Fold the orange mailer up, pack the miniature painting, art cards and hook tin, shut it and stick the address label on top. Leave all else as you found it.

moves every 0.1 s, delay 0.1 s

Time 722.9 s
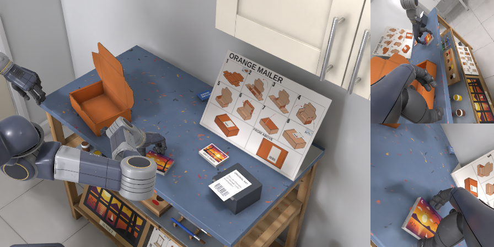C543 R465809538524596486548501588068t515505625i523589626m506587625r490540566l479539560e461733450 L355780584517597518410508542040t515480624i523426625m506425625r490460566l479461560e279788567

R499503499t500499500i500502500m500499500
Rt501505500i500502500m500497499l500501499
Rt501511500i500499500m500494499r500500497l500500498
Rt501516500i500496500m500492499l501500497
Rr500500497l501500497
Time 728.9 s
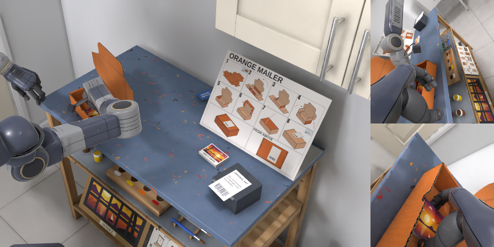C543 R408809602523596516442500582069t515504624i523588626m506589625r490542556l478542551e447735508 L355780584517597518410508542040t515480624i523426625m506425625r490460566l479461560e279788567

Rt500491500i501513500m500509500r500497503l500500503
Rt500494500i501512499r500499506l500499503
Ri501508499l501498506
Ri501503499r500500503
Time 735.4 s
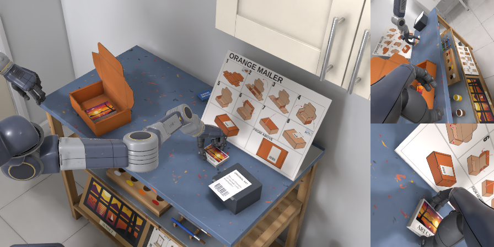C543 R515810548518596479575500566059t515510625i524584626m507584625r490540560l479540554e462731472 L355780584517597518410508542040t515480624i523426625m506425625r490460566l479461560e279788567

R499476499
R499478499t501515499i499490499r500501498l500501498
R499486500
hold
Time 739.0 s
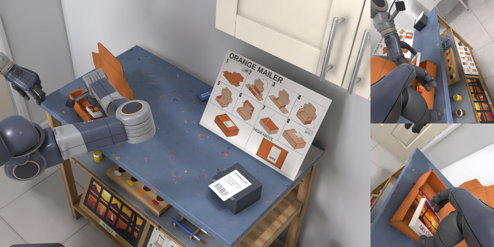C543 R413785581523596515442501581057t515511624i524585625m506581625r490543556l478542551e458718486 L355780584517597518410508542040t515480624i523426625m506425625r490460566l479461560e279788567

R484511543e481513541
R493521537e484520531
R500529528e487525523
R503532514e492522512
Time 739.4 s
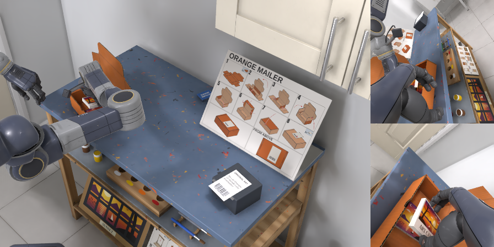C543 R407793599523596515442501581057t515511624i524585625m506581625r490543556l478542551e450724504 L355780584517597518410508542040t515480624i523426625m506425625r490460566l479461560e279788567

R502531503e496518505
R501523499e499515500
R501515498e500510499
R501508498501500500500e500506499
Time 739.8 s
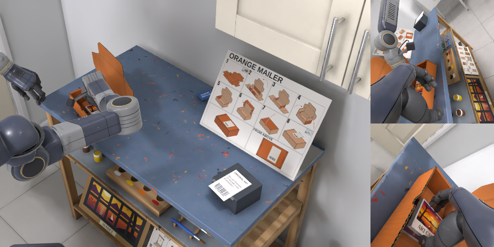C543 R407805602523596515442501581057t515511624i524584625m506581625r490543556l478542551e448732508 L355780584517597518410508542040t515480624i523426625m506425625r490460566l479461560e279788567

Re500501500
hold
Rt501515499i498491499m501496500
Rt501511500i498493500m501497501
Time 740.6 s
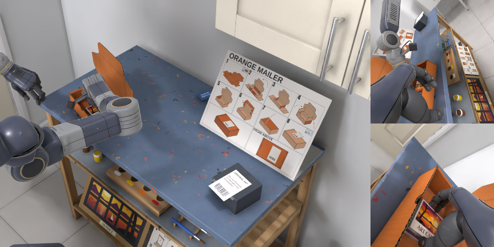C543 R407805602522596517442499581060t515508624i524585625m505580624r490543556l478542551e448733508 L355780584517597518410508542040t515480624i523426625m506425625r490460566l479461560e279788567

Rt500497500i500505500m500506501
Rt500491500i500509500m500513501r500498503l500498504
Rt500493500i500506500m501512501r500498506l500499503
Rm501507501r500499504l501498506
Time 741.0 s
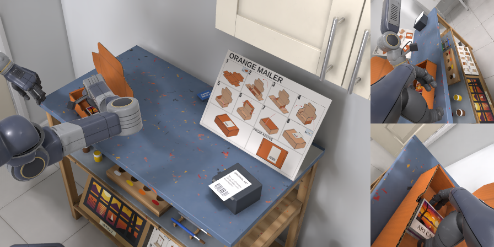C543 R408806602523596516442500581075t515502624i524593625m505591625r490542558l478540553e448733508 L355780584517597518410508542040t515480624i523426625m506425625r490460566l479461560e279788567

Rm501501500r500500502l501499504
Rr500500502l500500503
Rl500500502
Rr500500502
Rr500500502
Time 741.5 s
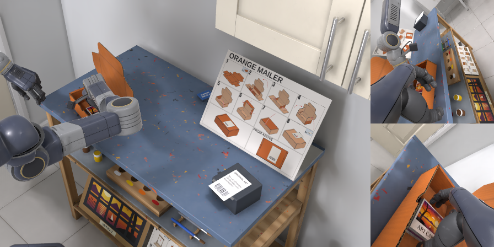C543 R408806602523596516442500581080t515499624i524594625m506594625r490541563l478539558e448733508 L355780584517597518410508542040t515480624i523426625m506425625r490460566l479461560e279788567

R500497499r500500502l501500501
R499485499r500500502
R499471496
R498462488r500499501
R498460478r500499501e510474484
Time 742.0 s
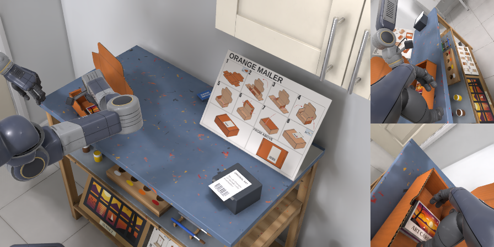C543 R408800601523596516442500581080t515499624i524594625m506594625r490541565l479539559e449730507 L355780584517597518410508542040t515480624i523426625m506425625r490460566l479461560e279788567

R501469465499503502500e513474476
R505480456498506505500e516481467
R512489456496510507500e517490462
R518495460495513510500e515496461
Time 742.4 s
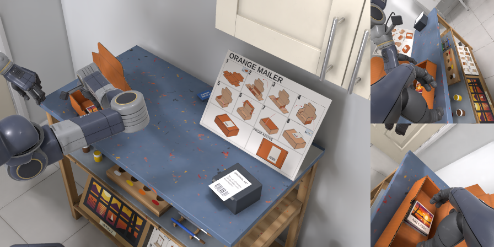C543 R408786587520597514446499584080t515499624i524594625m506594625r490540566l479539559e455719495 L355780584517597518410508542040t515480624i523426625m506425625r490460566l479461560e279788567

R520497463495514511500e513499460
R521498463495514510500e510499460
R522498460495515509500e507497458
R523498457496516508500e505494451
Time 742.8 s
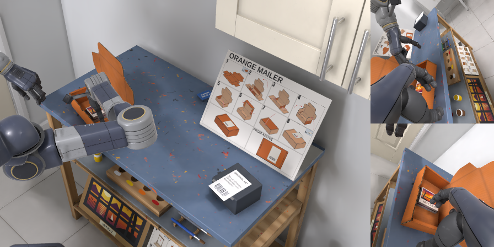C543 R416785570507600505464498593080t515499624i524594625m506594625r490540566l479539559e460717477 L355780584517597518410508542040t515480624i523426625m506425625r490460566l479461560e279788567

R524499454498516505500
R524500453499515502500
R524501453499515500500
R524501453499515500500
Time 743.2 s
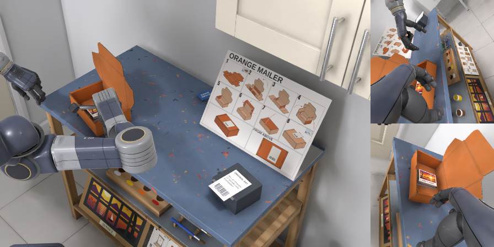C543 R426784550500600501488499599080t515499624i524594625m506594625r490540566l479539559e461715454 L355780584517597518410508542040t515480624i523426625m506425625r490460566l479461560e279788567

R523501453499515500500
R523500453499515500500
R524500454499515500500
R523500456500514500500e469494455
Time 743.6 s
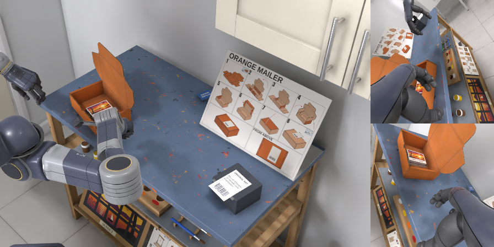C543 R435785532500600500508500600080t515499624i524594625m506594625r490540566l479539559e453714429 L355780584517597518410508542040t515480624i523426625m506425625r490460566l479461560e279788567

R518501463500511499500
R513501472499508499500
R507500486499505500500
R502499496
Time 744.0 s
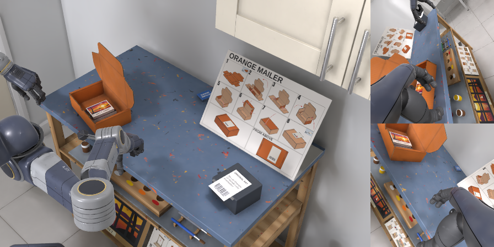C543 R445785513500600500529500596080t515499624i524594625m506594625r490540566l479539559e440712412 L355780584517597518410508542040t515480624i523426625m506425625r490460566l479461560e279788566

hold
hold
B500500501
B502497508
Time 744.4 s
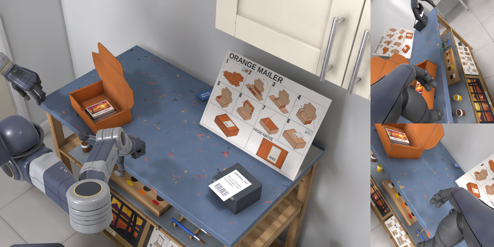C543 R446785512500600500530500595080t515499624i524594625m506594625r490540566l479539559e439712412 L355780584517597518410508542040t515480624i523426625m506425625r490460566l479461560e279788566

B505491521
B508484536
R502501499 B511479549
B513475560
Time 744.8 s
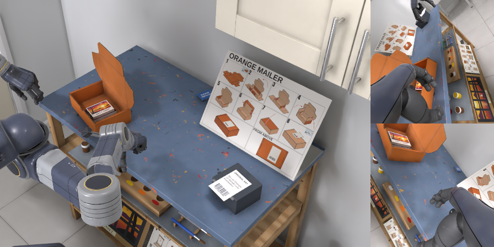C543 R447785518500600500524500597080t515499624i524594625m506594625r490540566l479539559e448712417 L353780584516597519407508536040t515480624i523426625m506425625r490460566l479461560e278788562

B515473566
B516472570
B516472569
B515473565
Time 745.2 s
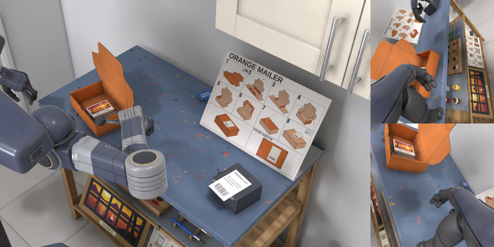C543 R452785537500600500505500600080t515499624i524594625m506594625r490540566l479539559e472712438 L346780583511597522402508517040t515480624i523426625m506425625r490460566l479461560e277788546

B513476558
B511480548
B508486535
B504492521
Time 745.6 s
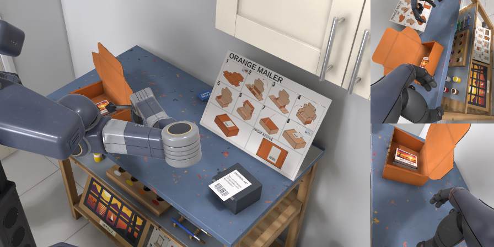C543 R453785555500600500487500599080t515499624i524594625m506594625r490540566l479539559e490712461 L341780581507597523400508499040t515480624i523426625m506425625r490460566l479461560e279788532

hold
hold
hold
hold
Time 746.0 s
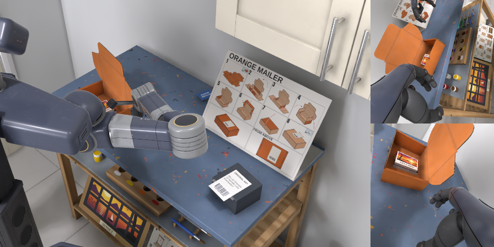C543 R453785558500600500483500599080t515499624i524594625m506594625r490540566l479539559e493712466 L339780581507597523400508496040t515480624i523426625m506425625r490460566l479461560e279788530

hold
R508502510500505500500t500498500i499502500m500502500
R517504520500510500500
R522506527500514500500t500499500
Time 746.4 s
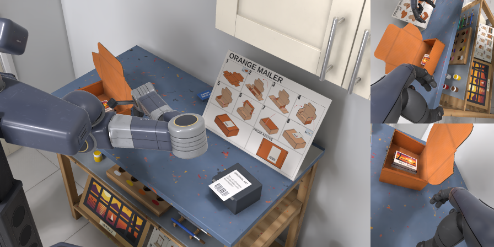C543 R454785560500600500486500599081t515498624i524594625m506595625r490540566l479539559e493712467 L339780580507597523400508496040t515480624i523426625m506425625r490460566l479461560e279788530

R525507530500516500500
R527507531500516500500e506510527
R527507532501516499500e504508530
R526507532501517499500e503510531
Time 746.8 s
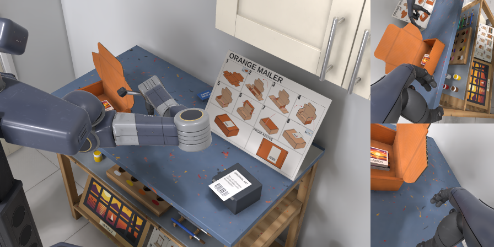C543 R465789573499600499509501600084t515497624i523596625m506596625r490540566l479539559e496717478 L339780581507597523400508496040t515480624i523426625m506425625r490460566l479461560e279788530

R526506532500517499500e502511532
R527505533500516499500e500508533
R527505533500516499500
R526505532500517499500
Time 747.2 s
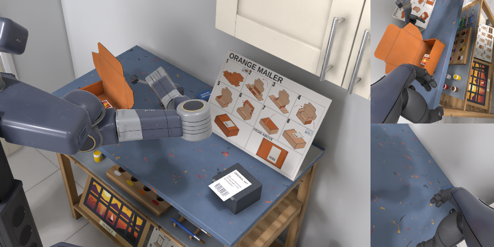C543 R477792588500600499534501594084t515497624i523596625m506596625r490540566l479539559e497721492 L339780580507597523400508496040t515480624i523426625m506425625r490460566l479461560e280788530

R526503532500517498500
R526503533500516498500e492504537
R526503533500516498500
R526502533499516498500
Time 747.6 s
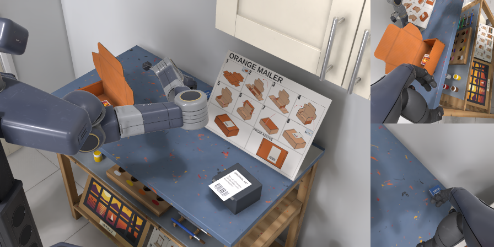C543 R489794603501600498556501583084t515497624i523596625m506596625r490540566l479539559e495724507 L339780581507597524400508496040t515480624i523426625m506425625r490460566l479461560e279788530

R526502533499517498500
R527502533499517498500e480507542
R526503532499516498500e475507542
R524505530500514498500e471510543
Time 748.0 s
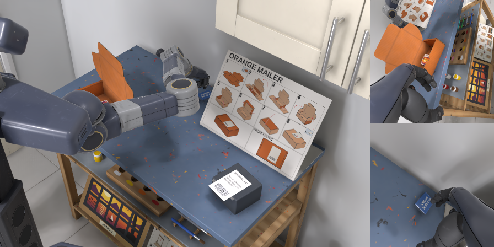C543 R501796617502600495576502565084t515497624i523596625m506596625r490540566l479539559e488728525 L339780581507597524400508496040t515480624i523426625m506425625r490460566l479461560e279788530

R521509526500513498500e467515540 Le501499499
R514515516500508498500
R505519506500503499500
R502511501501501499500
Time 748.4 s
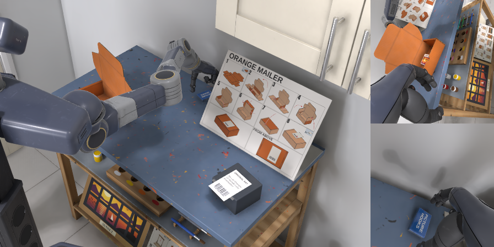C543 R510800629503600493586501550084t515497624i523596625m506596625r490540566l479539559e476733541 L339780581507597523400508496040t515480624i523426625m506425625r490460566l479461560e279788530

hold
hold
hold
hold
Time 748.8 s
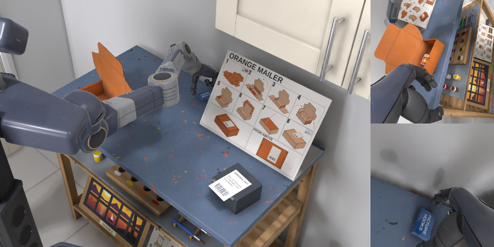C543 R511803629503600494587500550084t515497624i523596625m506596625r490540566l479539559e475735542 L339780580507597523400508496040t515480624i523426625m506425625r490460566l479461560e279788530

R499500499
hold
R498500499
hold
hold
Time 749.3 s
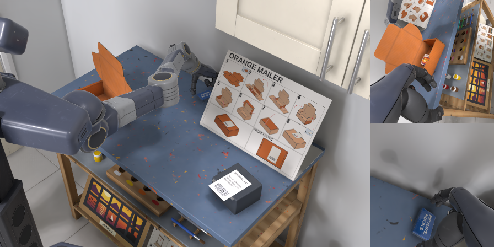C543 R511804629503600494587500550084t515497624i523596625m506596625r490540566l479539559e475735542 L339780581507597523400508496040t515480624i523426625m506425625r490460566l479461560e279788530

hold
R500506500500498500500t500508500i500493500m500492500
R501514501500496500500t500512500i500488500m500488500
R500516501500497500500t500512500i500488500m500488500
R500514500t500512500i500488500m500488500
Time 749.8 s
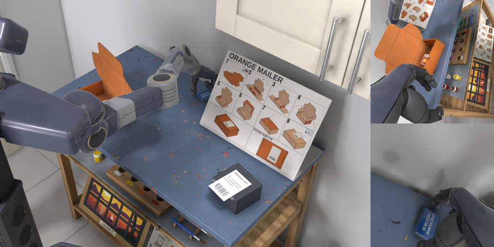C543 R511807630503600494585500552071t515504624i523589625m506589625r490540566l479539559e474738542 L339780580507597523400508496040t515480624i523426625m506425625r490460566l479461560e279788530

R499508499t500511500i500489500m500489500
Rt500502500i500499500m500499500
Rt501508500i500499500m500499499r500501498l500500499
Rt501514499i500496500m500497499r500500497l500500497
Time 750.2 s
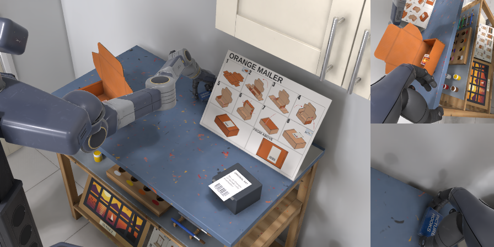C543 R511810630504600494585500553057t515509625i523581626m507582626r490540566l479539559e472740543 L339780580507597524400508496040t515480624i523426625m506425625r490460566l479461560e279788530

R500501498t501515499m500495499
Rt501515498i500492499m500492498r500500497
Rr500500497l501501498
Rl501501498
Rm499493499r500500497l501501498
R499499498t501516499l500500498
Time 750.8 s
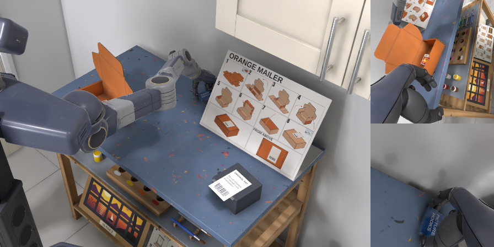C543 R511811630504600494585500553055t515511624i524581625m507581625r490540561l479540555e472740543 L339780581507597523400508496040t515480624i523426625m506425625r490460566l479461560e279788530

R499491498
R500480499r500501497l500500498
R500475499
R499478498e503487500
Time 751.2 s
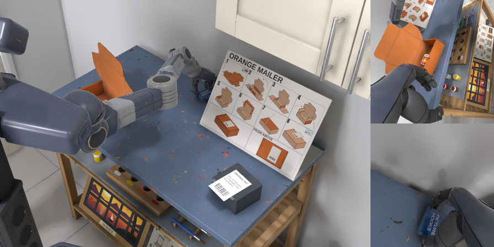C543 R511808630504600494585500553055t515511624i524581625m506582625r490540559l479540553e474738542 L339780581507597523400508496040t515480624i523426625m506425625r490460566l479461560e279788530

R500487498r499501499l500501499
R499495499
hold
Rr500502499l500501499
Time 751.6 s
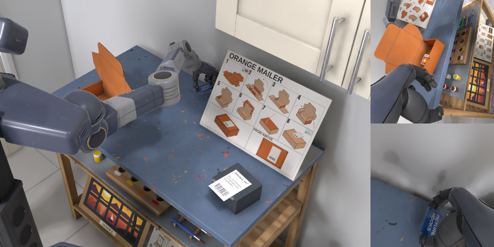C543 R511801630504600494585500553055t515511625i524581625m506582625r490541557l478541552e475734541 L339780580507597524400508496040t515480624i523426625m506425625r490460566l479461560e279788530

hold
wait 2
R500498498
hold
R500499499
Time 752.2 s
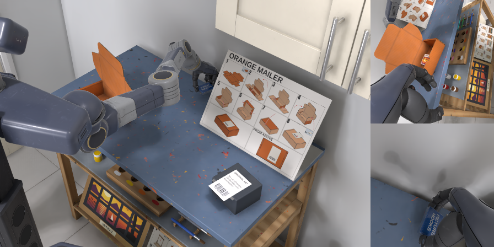C543 R511801630504600494585500553055t515511625i524581625m506582625r490543556l478542551e475734541 L339780581507597523400508496040t515480624i523426625m506425625r490460566l479461560e279788530

hold
hold
R491496488500494500500
R482493476501488501500
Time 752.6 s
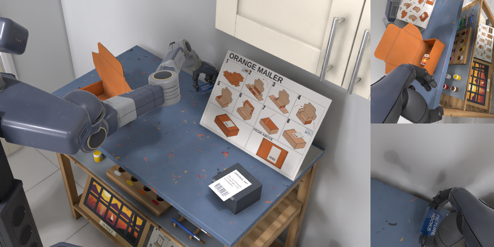C543 R511801630504600494585500553055t515511625i524581625m506582625r490543556l478542551e475734541 L339780581507597523400508496040t515480624i523426625m506425625r490460566l479461560e279788530

R477491466501485501500e534487456
R472491462501483502500e529486456
R469491461501482502500e523488456
R469490461501481502500e519490457
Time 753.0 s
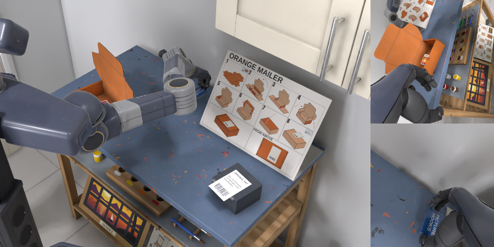C543 R501798617504600496571500570055t515511625i524581625m506582625r490543556l478542551e489728523 L339780580507597524400508496040t515480624i523426625m506425625r490460566l479461560e279788530

R470491461501481502500e515492458
R470491461501481502500e511492460
R470491461500481502500e508491461
R471491460500481502500e506493460
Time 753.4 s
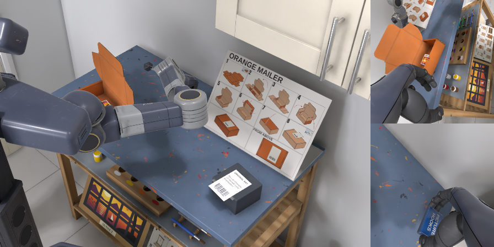C543 R488794601502600499549500587055t515511625i524581625m506582625r490543556l478542551e496724504 L339780580507597523400508496040t515480624i523426625m506425625r490460566l479461560e279788530

R471491460500482502500e504493459
R472492460500482501500e501492462
R472493460500481501500e498491464
R472493460500481501500e496490464
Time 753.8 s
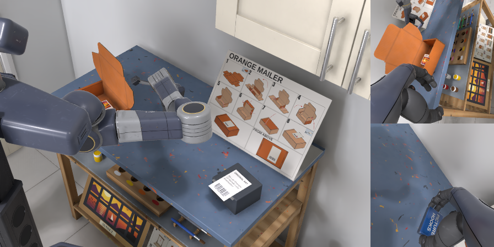C543 R475791584501600500523500597055t515511625i524581625m506582625r490543556l478542551e497721487 L339780580507597523400508496040t515480624i523426625m506425625r490460566l479461560e279788530

R471495461500481500500e494490468
R470495464500481500500
R467494470499481500500
R463494477500481499500
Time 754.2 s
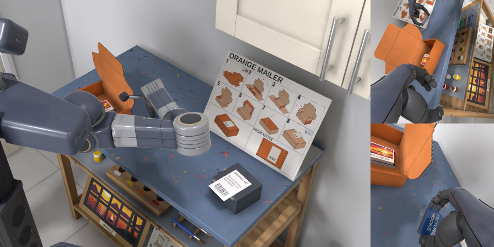C543 R462788567501600501494499600055t515511625i524581625m506582625r490543556l478542551e495717471 L339780580507597523400508496040t515480624i523426625m506425625r490460566l479461560e279788530

R459495484500481499500
R457496489500482499500e502496515
R454496495501482498500e505495526
R453496501501482498500e505499539
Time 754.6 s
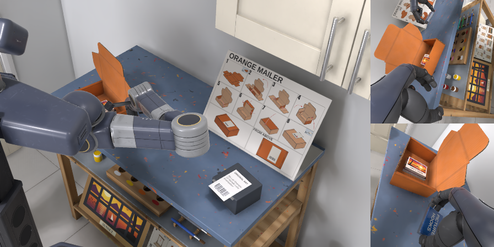C543 R445786560503600501466500594055t515511625i524581625m506582625r490543556l478542551e495715472 L339780580507597523400508496040t515480624i523426625m506425625r490460566l479461560e279788530

R454497509501485498500e504503551
R456498517501488498500e501505559
R462499527500492499500e496507562
R469500535500496500500e490507560
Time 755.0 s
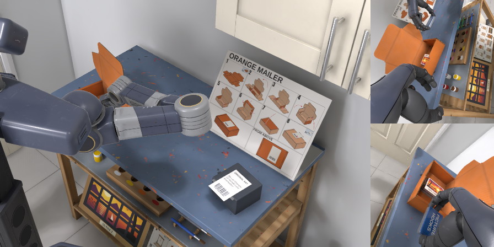C543 R425785564506600504445500584055t515511625i524581625m506582625r490543556l478542551e497715493 L339780581507597523400508496040t515480624i523426625m506425625r490460566l479461560e279788530

R473501539e486507555
R476502540e484507549
R478503541e480508545
R481505541e480509539
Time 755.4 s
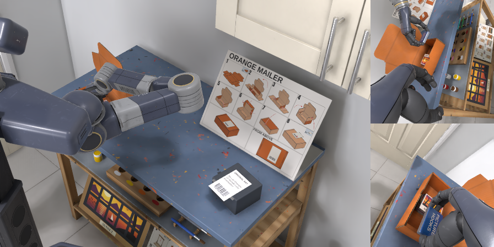C543 R413786581506600503442501582055t515511625i524581625m506582625r490543556l478542551e491718518 L339780581507597523400508496040t515480624i523426625m506425625r490460566l479461560e280788530

R489513540e482513531
R498522536e488517521
R502528522e493521512
R502530508e496519506
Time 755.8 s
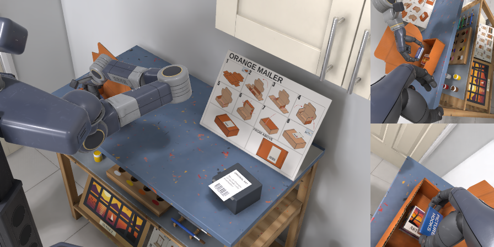C543 R407792599506600503442501582055t515511625i524581625m506582625r490543556l478542551e483723533 L339780581507597523400508496040t515480624i523426625m506425625r490460566l479461560e280788529

R502525501
R501515499
R501507499
hold
